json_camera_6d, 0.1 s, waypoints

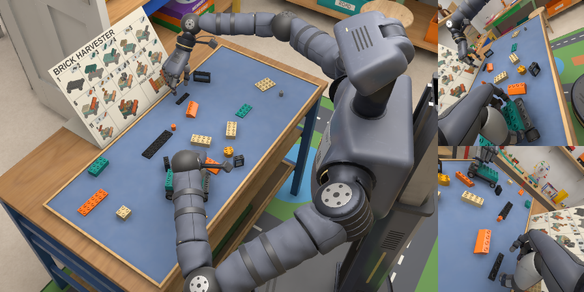R -136 -205 1561, 1 65 76, -56 63 -53, 29, tips 15 16 124, 15 77 125, 6 43 74, -10 40 66, -21 39 59. L -54 95 1307, 3 66 75, -8 75 -65, 38, tips 15 -10 124, 15 -83 125, 6 -45 63, -10 -42 56, -22 -42 51. Base. Camera 1859, 0 -65 -76
{"right": {"position": [-0.136, -0.205, 1.561], "rotation": [0.826, 0.423, -0.371, -0.563, 0.633, -0.532], "gripper": 0.029, "thumb": [0.015, 0.016, 0.124], "index": [0.015, 0.077, 0.125], "middle": [0.006, 0.043, 0.074], "ring": [-0.010, 0.040, 0.066], "little": [-0.021, 0.039, 0.059]}, "left": {"position": [-0.054, 0.095, 1.307], "rotation": [0.997, 0.043, -0.071, -0.079, 0.753, -0.653], "gripper": 0.038, "thumb": [0.015, -0.010, 0.124], "index": [0.015, -0.083, 0.125], "middle": [0.006, -0.045, 0.063], "ring": [-0.010, -0.042, 0.056], "little": [-0.022, -0.042, 0.051]}, "base": [0.000, 0.000, 0.000]}

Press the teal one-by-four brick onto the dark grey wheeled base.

{"right": {"position": [-0.136, -0.205, 1.560], "rotation": [0.826, 0.423, -0.371, -0.563, 0.633, -0.532], "gripper": 0.029, "thumb": [0.015, 0.016, 0.124], "index": [0.015, 0.077, 0.125], "middle": [0.006, 0.043, 0.074], "ring": [-0.010, 0.040, 0.066], "little": [-0.022, 0.039, 0.059]}, "left": {"position": [-0.055, 0.097, 1.308], "rotation": [0.997, 0.043, -0.071, -0.079, 0.753, -0.653], "gripper": 0.023, "thumb": [0.016, -0.037, 0.120], "index": [0.017, -0.056, 0.121], "middle": [0.006, -0.045, 0.063], "ring": [-0.009, -0.041, 0.057], "little": [-0.021, -0.042, 0.051]}, "base": [0.000, 0.000, -0.001]}
